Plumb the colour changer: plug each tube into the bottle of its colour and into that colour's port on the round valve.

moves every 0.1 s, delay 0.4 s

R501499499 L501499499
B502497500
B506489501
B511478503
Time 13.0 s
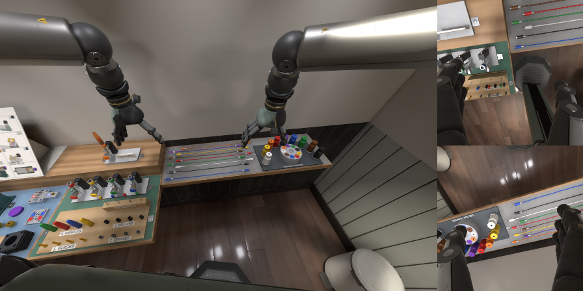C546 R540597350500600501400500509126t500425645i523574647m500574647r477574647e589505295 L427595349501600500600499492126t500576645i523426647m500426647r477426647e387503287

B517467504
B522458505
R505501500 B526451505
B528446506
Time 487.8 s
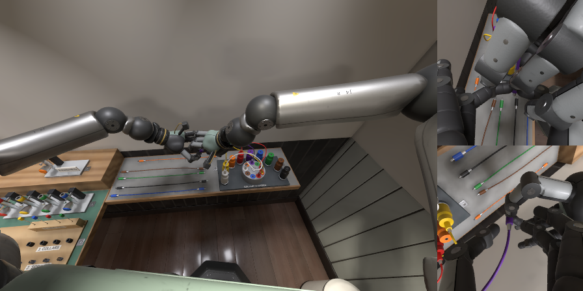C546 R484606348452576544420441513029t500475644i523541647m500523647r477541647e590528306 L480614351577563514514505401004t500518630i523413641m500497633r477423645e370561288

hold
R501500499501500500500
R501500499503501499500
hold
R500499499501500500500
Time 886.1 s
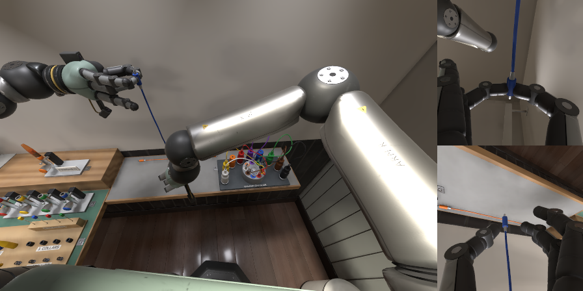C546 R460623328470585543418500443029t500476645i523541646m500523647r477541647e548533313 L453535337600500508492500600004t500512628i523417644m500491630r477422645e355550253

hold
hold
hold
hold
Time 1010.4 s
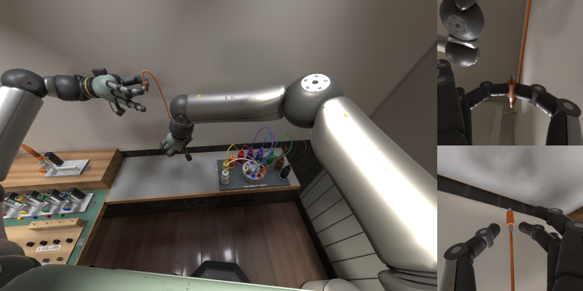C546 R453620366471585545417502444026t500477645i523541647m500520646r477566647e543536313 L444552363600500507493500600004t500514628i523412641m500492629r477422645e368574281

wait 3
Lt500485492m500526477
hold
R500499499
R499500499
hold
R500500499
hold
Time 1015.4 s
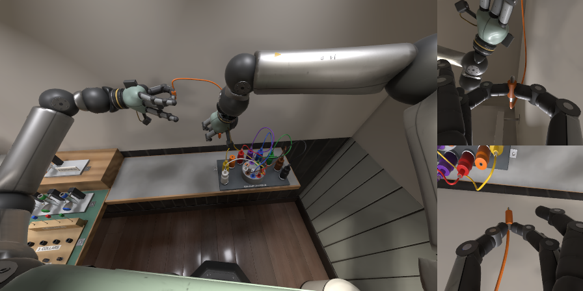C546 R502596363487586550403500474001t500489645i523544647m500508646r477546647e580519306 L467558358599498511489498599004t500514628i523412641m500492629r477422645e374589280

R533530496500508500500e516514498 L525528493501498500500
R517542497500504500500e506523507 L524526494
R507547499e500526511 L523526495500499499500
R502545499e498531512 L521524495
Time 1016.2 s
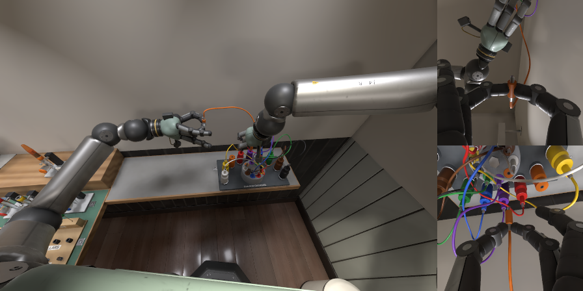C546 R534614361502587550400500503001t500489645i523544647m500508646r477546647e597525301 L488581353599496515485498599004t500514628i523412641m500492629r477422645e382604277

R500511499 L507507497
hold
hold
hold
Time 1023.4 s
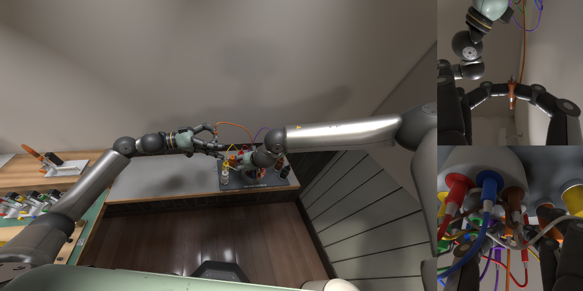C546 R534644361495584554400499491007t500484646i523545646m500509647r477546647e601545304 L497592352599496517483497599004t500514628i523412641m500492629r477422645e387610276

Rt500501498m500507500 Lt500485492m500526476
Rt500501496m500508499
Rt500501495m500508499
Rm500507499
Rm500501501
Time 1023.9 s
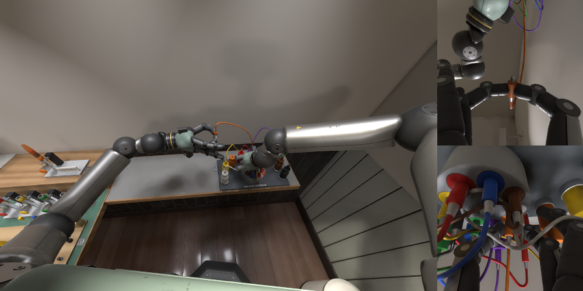C546 R534644361495584554400499491006t500485646i523545646m500509647r477546647e601545304 L497592352599496517483497599004t500514628i523412641m500492629r477422645e387610276

Rt500500501m500497501
Rt500500503
hold
Rt500500502m500498500
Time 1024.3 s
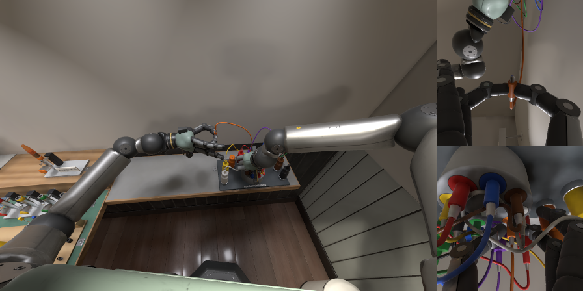C546 R534645361495584553400500491014t500486642i523545646m500517646r477546647e601545304 L497592352599496517483497599004t500514628i523412641m500492629r477422645e386610276

hold
hold
R501500499
hold
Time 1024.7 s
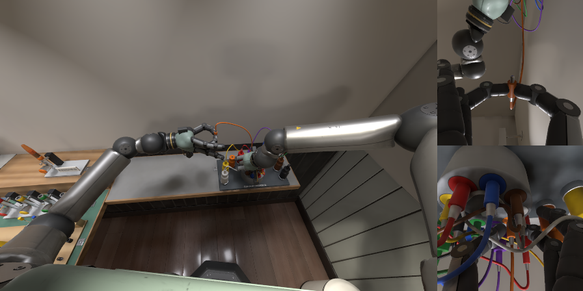C546 R534645361495584553400500491012t500485643i523545646m500515647r477546647e601545304 L497592351599496517483497599004t500514628i523412641m500492629r477422645e386610276

R501497499
R501494500
R500492501
R500491501
R500490500
R500492500t500499501
R500495500
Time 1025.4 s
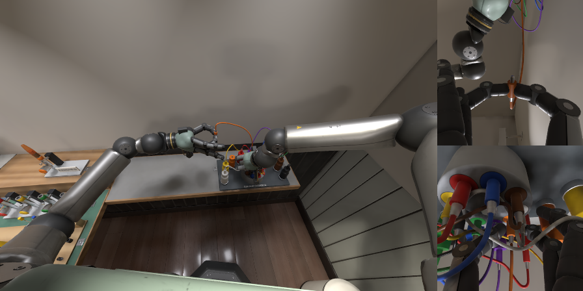C546 R534644361495584553400500491011t500485645i523545646m500514647r477546647e601545304 L497592351599496517483497599004t500514628i523412641m500492629r477422645e386610276

hold
hold
Rt500501500
Rt500501499m500500499
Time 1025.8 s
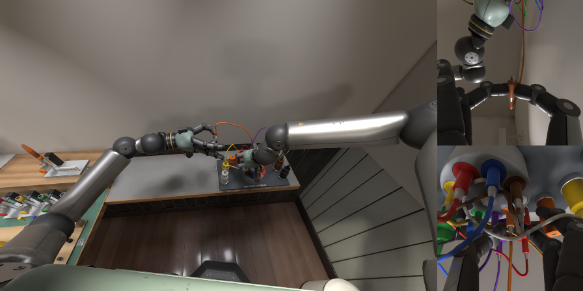C546 R534640361495584554400500491011t500486645i523544647m500514647r477546647e601543304 L497592351599496517483497599004t500514628i523412641m500492629r477422645e386610276

hold
R500500498m500501500
hold
R500500499
hold
hold
hold
R501498498
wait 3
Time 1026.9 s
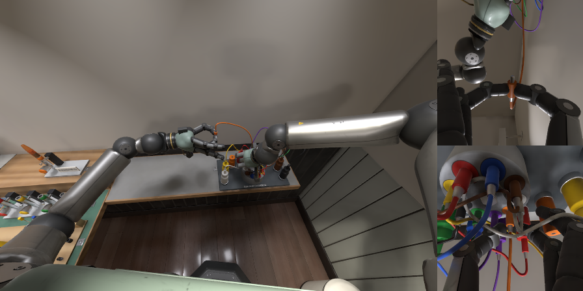C546 R534640361495584554400500491011t500486645i523544647m500515647r477546647e601543304 L497592351599496517483497599004t500514628i523412641m500492629r477422645e386610275

Rt500505500m500492498
hold
Rt500504500m500493499
Rt500505500m500491499
Rt500507499m500489498
Rt500509499m500488497
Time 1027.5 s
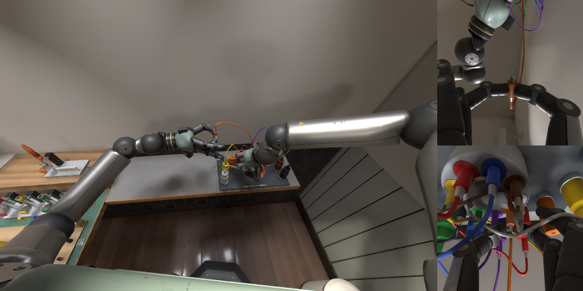C546 R534640361495584554400500491009t500486645i523544647m500513647r477546647e601543303 L497592351599496517483497599004t500514628i523412641m500492629r477422645e386610276

Rt500511497m500485494
Rt500512495m500484492
Rt500512493
hold
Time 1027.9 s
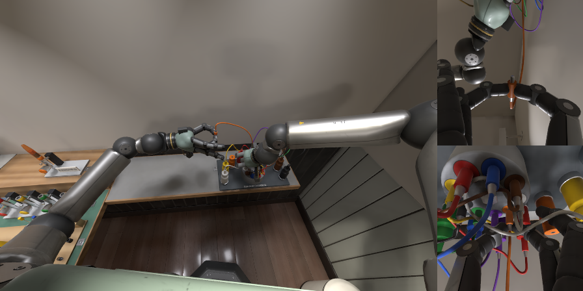C546 R534640361495584554400500491003t500488646i523544647m500510648r477546647e601543304 L497592352599496517483497599004t500514628i523412641m500492629r477422645e386610276

hold
hold
Rt500496500m500499500
Rt500493500
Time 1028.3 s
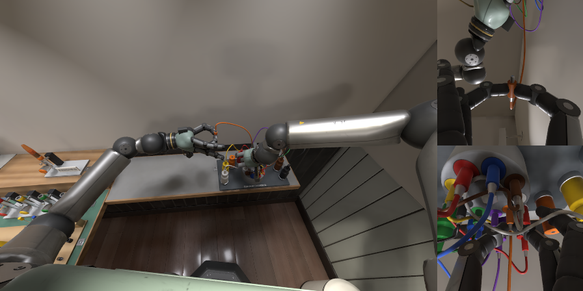C546 R534640361495584554400500491002t500490646i523544647m500510647r477546647e601543304 L497592352599496517483497599004t500514628i523412641m500492629r477422645e386610276

Rt500491500m500499500
Rt500492500
Rt500498500
Rt500503500
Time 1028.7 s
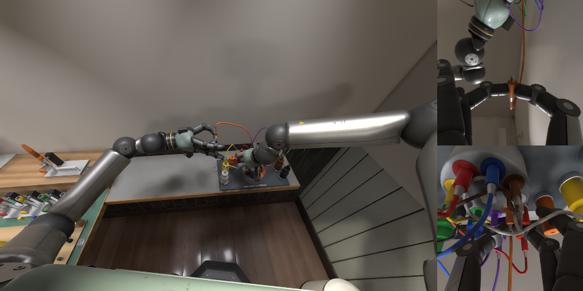C546 R534640361495584554400500491004t500488645i523544647m500510647r477546647e601543304 L497592352599496517483497599004t500514628i523412641m500492629r477422645e386610276

Rt500509500
Rt500506500m500499500
hold
Rt500504499m500497499
Rt500505499
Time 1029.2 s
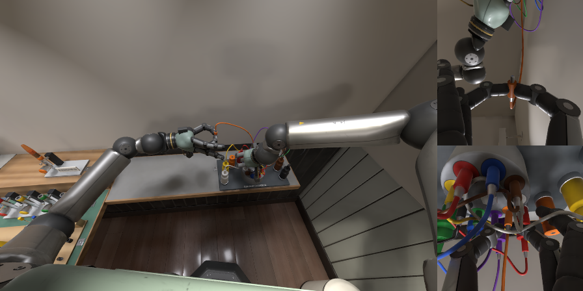C546 R534640361495584554400500491010t500482645i523544647m500510647r477546647e601543304 L497592352599496517483497599004t500514628i523412641m500492629r477422645e386610276

Rm500496498
Rt500505498m500495497
R500500498m500494497
Rt500504497m500492497
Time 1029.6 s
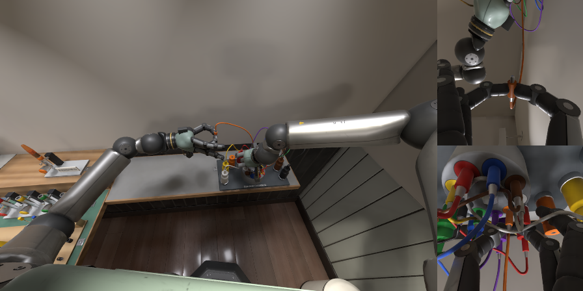C546 R534640361495584554400500491006t500486646i523544647m500510648r477546647e601543304 L497592351599496517483497599004t500514628i523412641m500492629r477422645e386610276

R500500498
hold
hold
hold
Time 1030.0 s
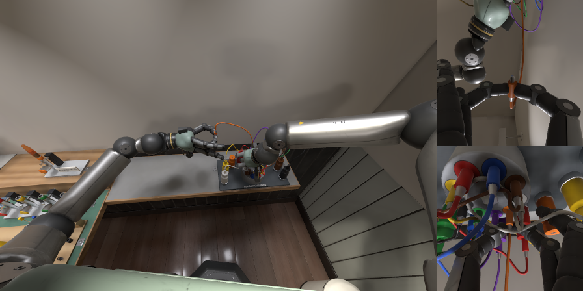C546 R534640361495584554400500491005t500488645i523544647m500511647r477546647e601543304 L497592352599496517483497599004t500514628i523412641m500492629r477422645e386610276

Rt500504501m500495498
Rt500506501m500492496
Rt500509501m500488495
R500500499t500512499m500485493
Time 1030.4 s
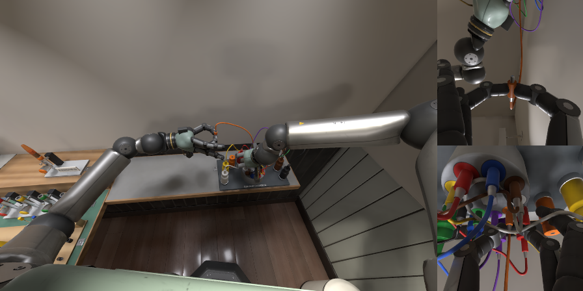C546 R534640361495584554400500491005t500487644i523544647m500510647r477546647e601543304 L497592351599496517483497599004t500514628i523412641m500492629r477422645e386610276

Rt500513497m500484492
Rt500514494m500484492
hold
hold
hold
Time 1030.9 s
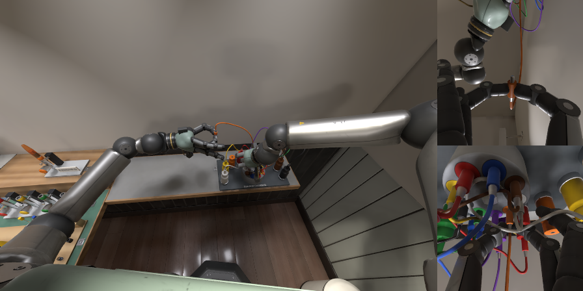C546 R534640361495584554400500491002t500489647i523544647m500509647r477546647e601543304 L497592352599496517483497599004t500514628i523412641m500492629r477422645e386610276

R499502499
R499503500
R499503500
R499504500
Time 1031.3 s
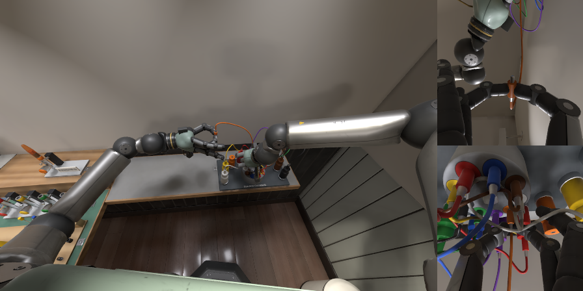C546 R534640361495584554400500491001t500491647i523544647m500510647r477546647e601543304 L497592352599496517483497599004t500514628i523412641m500492629r477422645e386610276

hold
Rt500499498m500495498
Rt500497497m500491497
Rt500497496m500487495
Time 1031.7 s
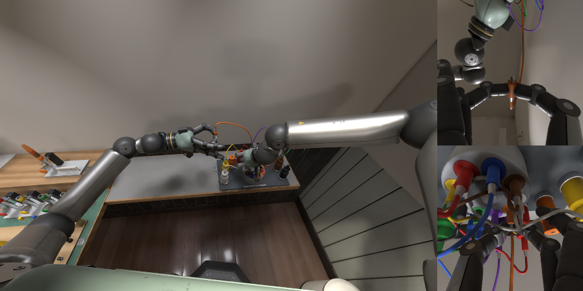C546 R534640361495584554400500491001t500491646i523544647m500510647r477546647e601543304 L497592352599496517483497599004t500514628i523412641m500492629r477422645e386610276

Rt500499496m500486495
R501502499t500504497m500487495
R502501499t500509498m500488496
R502500499
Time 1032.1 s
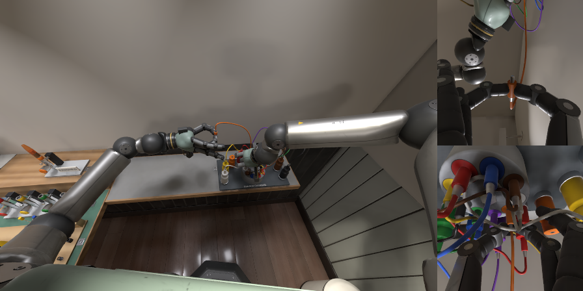C546 R534640362495584554400500491003t500490646i523544647m500511647r477546647e601543304 L497592352599496517483497599004t500514628i523412641m500492629r477422645e386610276

R502499499
hold
hold
Rt500505500m500501500
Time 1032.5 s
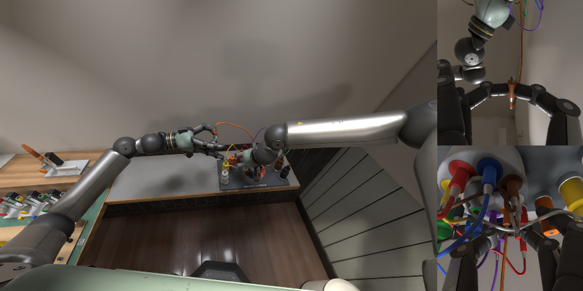C546 R533640361495584554400500491002t500485644i523544647m500504645r477546647e601543304 L497592352599496517483497599004t500514628i523412641m500492629r477422645e387610276

Rt500510500m500502499
Rt500514499m500502499
Rt500516498m500500498
Rt500514496m500494497
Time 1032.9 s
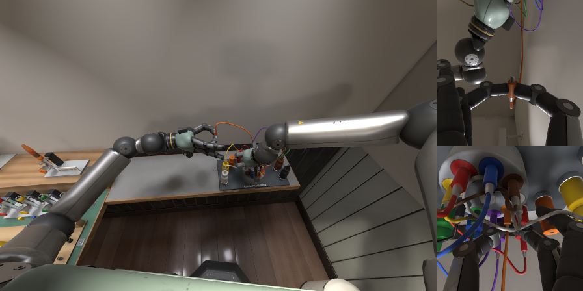C546 R534640361495584554400500491002t500486645i523544647m500505646r477546647e601543304 L497592352599496517483497599004t500514628i523412641m500492629r477422645e386610276

Rt500510495m500487495
hold
hold
hold
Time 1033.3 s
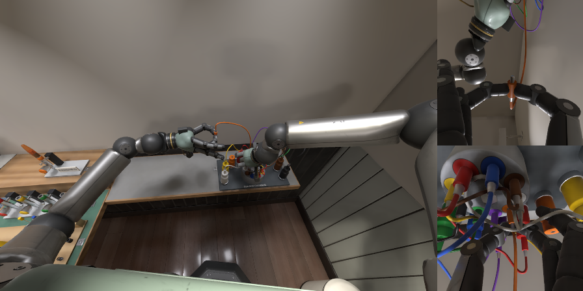C546 R534640361495584554400500491002t500494646i523544647m500514647r477546647e601543304 L497592352599496517483497599004t500514628i523412641m500492629r477422645e386610276

hold
R501502499
R502504499
R502505499t500495500
R502506498t500491500
Rt500489499
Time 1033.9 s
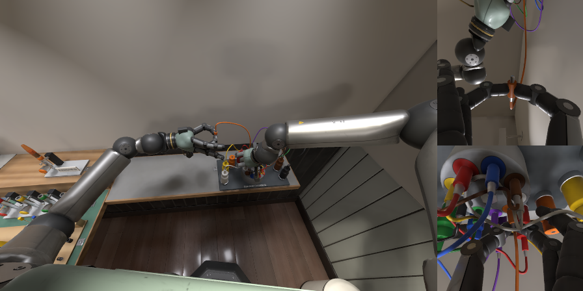C546 R534640361495584554400500491001t500494645i523544647m500513647r477546647e601543304 L497592352599496517483497599004t500514628i523412641m500492629r477422645e386610276

Rt500492498
Rt500498499
R502503499t500505499
hold
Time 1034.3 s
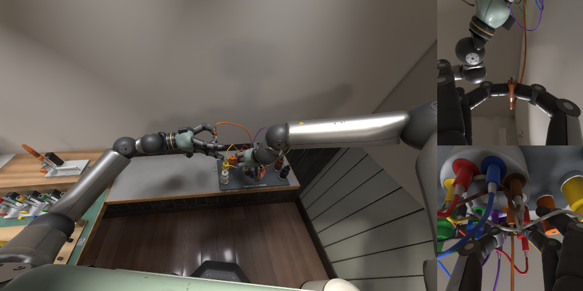C546 R534640362495584554400500491002t500492645i523544647m500512646r477546647e602543304 L497592352599496517483497599004t500514628i523412641m500492629r477422645e386610276

hold
hold
hold
R500504499
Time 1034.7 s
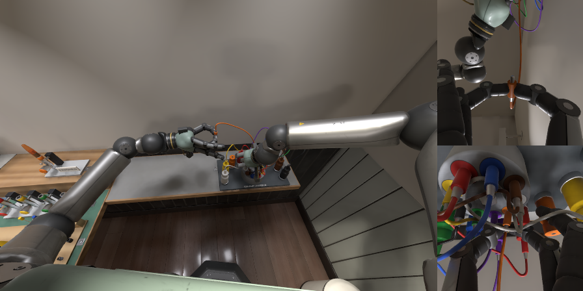C546 R534640362495584554400500491003t500483644i523544647m500504643r477546647e602543304 L497592352599496517483497599004t500514628i523412641m500492629r477422645e387610276

R499504498
R499504498
R499505498
R500505499
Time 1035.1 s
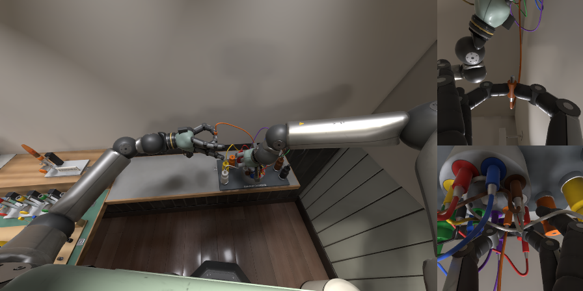C546 R534640362495584554400500491003t500485645i523544647m500505643r477546647e602543304 L497592352599496517483497599004t500514628i523412641m500492629r477422645e387610276

hold
hold
R501503499499499503500
R501502499499497506500
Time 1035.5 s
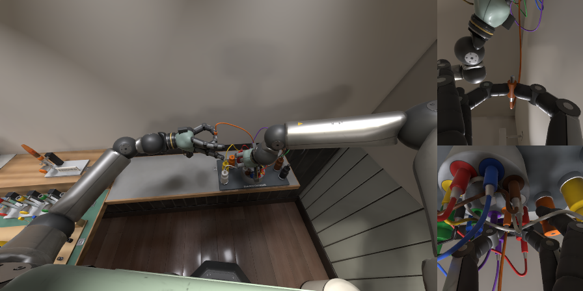C546 R534640362495584554400500491003t500484645i523544647m500505643r477546647e601544304 L497592352599496517483497599004t500514628i523412641m500492629r477422645e386610276

R501501499499497507500
R501500499499498506500
R500500499499499504500
hold
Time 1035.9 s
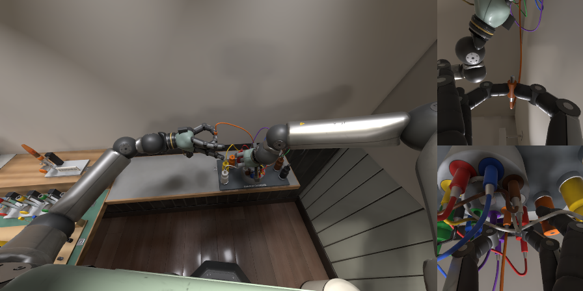C546 R534640362492584554401497490003t500484645i523544647m500505643r477546647e602544304 L497592352599496517483497599004t500514628i523412641m500492629r477422645e387610276

hold
Rt500498500m500506501
Rt500496500m500511502
Rt500495500m500512502
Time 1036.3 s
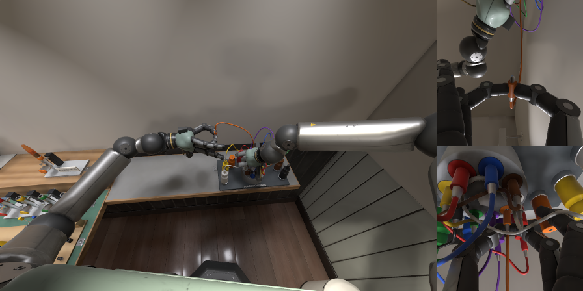C546 R534640362485584552401490488003t500485645i523544647m500505644r477546647e607545300 L497592352599496517483497599004t500514628i523412641m500492629r477422645e386610276

Rt500495500
Rt500498500m500499500
Rt500499500m500495499
Rt500502500m500494499
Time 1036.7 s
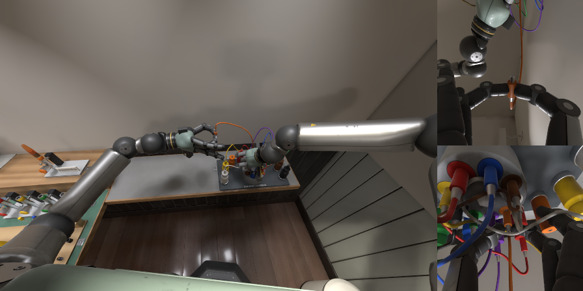C546 R534640361485584552401490487011t500483645i523544647m500512645r477546647e608545300 L497592352599496517483497599004t500514628i523412641m500492629r477422645e386610276

Rt500504501
Rt500505501
Rt500502501
Rt500501500
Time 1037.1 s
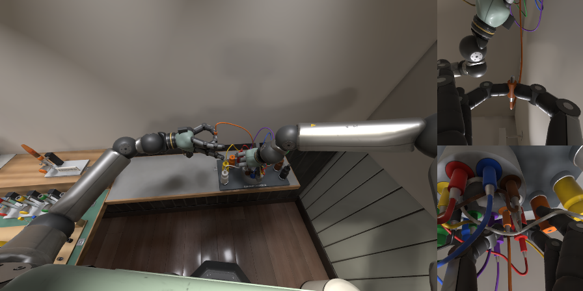C546 R534640361485584552401490487014t500482644i523544647m500514646r477546647e608545300 L497592352599496517483497599004t500514628i523412641m500492629r477422645e386610276

Rt500499499
Rt500497498
R500498499t500497498e498497501
R500497498t500498500
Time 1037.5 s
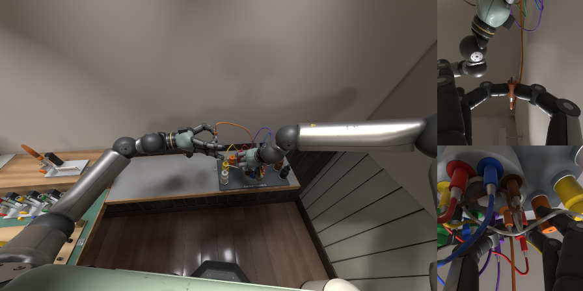C546 R534640361485584552401490488009t500485645i523544647m500511645r477546647e608545300 L497592351599496517483497599004t500514628i523412641m500492629r477422645e386610276

R500497497m500500501
R501498497
Rt500500501m500500501
hold
hold
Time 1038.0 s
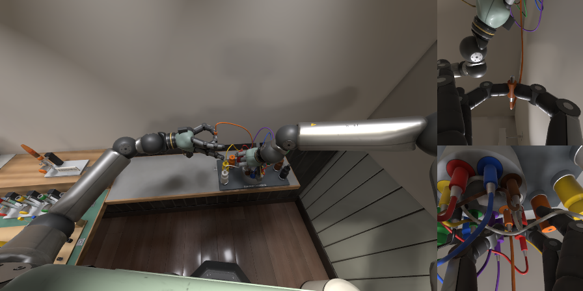C546 R534640361485584552401490487011t500482643i523544647m500511645r477546647e608544300 L497592351599496517483497599004t500514628i523412641m500492629r477422645e386610276

hold
Rt500508500m500497500
hold
Rt500507500
Rt500506500m500498500
Rt500508499m500496500
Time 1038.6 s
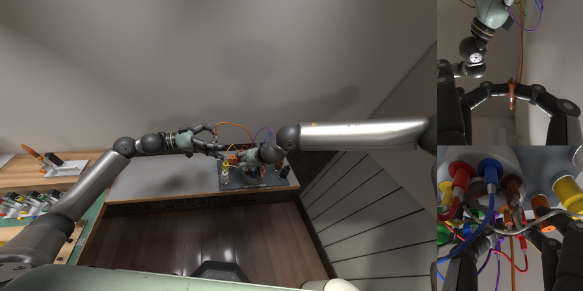C546 R534639361485584552401490487011t500482645i523544647m500511646r477546647e608544299 L497592351599496517483497599004t500514628i523412641m500492629r477422645e386610276

Rt500510498m500494499
Rt500511497m500491498
R500500498t500511496m500489496
Rm500486494
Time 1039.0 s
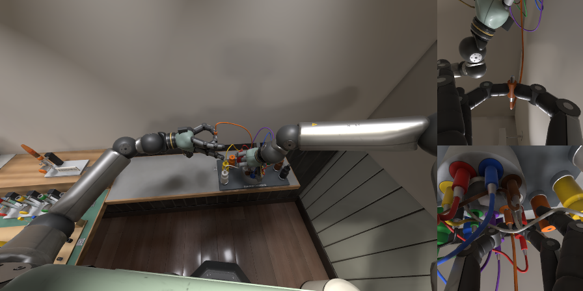C546 R534639361485584552401490488005t500488646i523544647m500510647r477546647e608544299 L497592351599496517483497599004t500514628i523412641m500492629r477422645e386610276

Rt500508495m500484493
hold
hold
hold
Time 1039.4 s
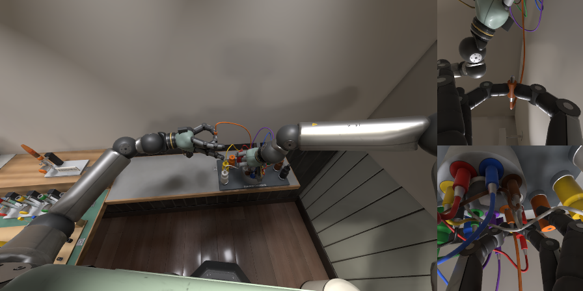C546 R534639361485584552401490488002t500492646i523544647m500511648r477546647e608544299 L497592351599496517483497599004t500514628i523412641m500492629r477422645e386610276

Rt500497500m500502500
Rt500488500m500503500
Rt500485499m500505500
Rt500486498m500503500
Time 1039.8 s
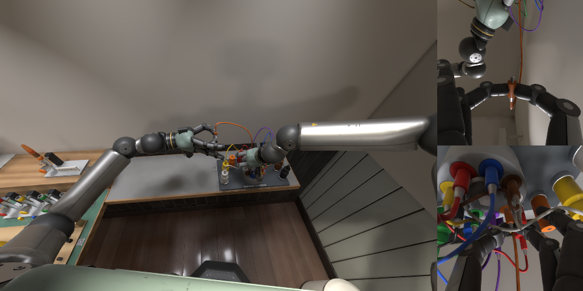C546 R534639361485584552401490487001t500491645i523544647m500510648r477546647e608544299 L497592351599496517483497599004t500514628i523412641m500492629r477422645e386610276

Rt500496500m500501500
Rt500503501
Rt500510502m500499499
hold
hold
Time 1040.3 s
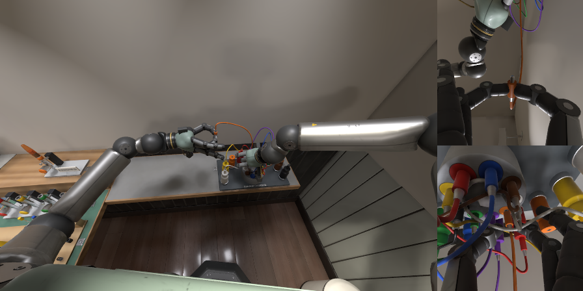C546 R534640361485584552401490487017t500479644i523544647m500514648r477546647e608544299 L497592351599496517483497599004t500514628i523412641m500492629r477422645e386610276

Rt500503500
hold
hold
R500499499
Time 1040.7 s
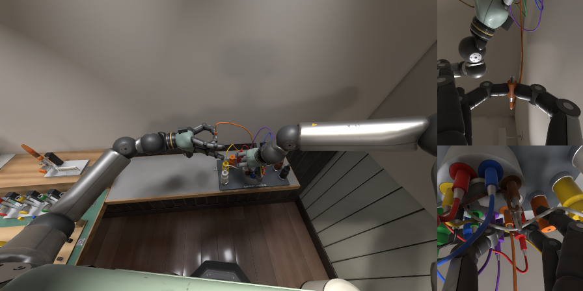C546 R534640361485584552401490487011t500484645i523544647m500513647r477546647e608544299 L497592351599496517483497599004t500514628i523412641m500492629r477422645e386610276

hold
R500498498
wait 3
Rt500503500m500493499
hold
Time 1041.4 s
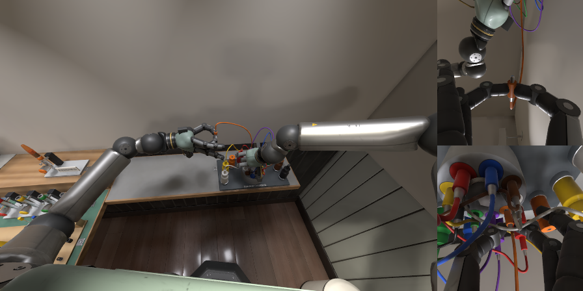C546 R534639361485584552401490487009t500486646i523544647m500513647r477546647e608544299 L497592351599496517483497599004t500514628i523412641m500492629r477422645e386610276

hold
Rt500503498m500492497
Rt500504498m500489496
Rt500505496m500487494
Rt500507496m500486493
